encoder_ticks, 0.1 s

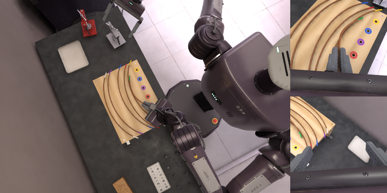R joints 104 144 -66 127 -71 31 -131, 282 -504 315, 78 15 -60, 44 -82 37, 110. L joints 74 12 -71 115 -68 -26 -73, 371 -185 197, 22 -65 -72, -95 -32 0, 4. Torso joints 661. Camera 427 -101 983, -10 -15 -98, -82 58 -1
3237,3688,1295,3491,1235,2404,552,110,2895,2187,1240,3351,1269,1752,1219,4,661

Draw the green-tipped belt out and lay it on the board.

3236,3686,1299,3491,1233,2406,554,110,2984,2176,1261,3346,1237,1822,1287,0,660
